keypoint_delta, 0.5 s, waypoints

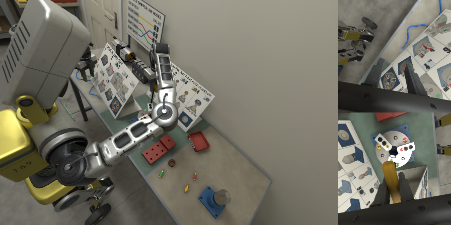R 36 524 583, 0 100 0, -78 0 -62, 17. L -324 608 687, 0 100 0, 41 0 91, 43. Base. Camera 820, 17 75 63, 98 -21 0

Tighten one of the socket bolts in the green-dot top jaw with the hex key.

R496518517465501497534501505 L500500500 B500500500
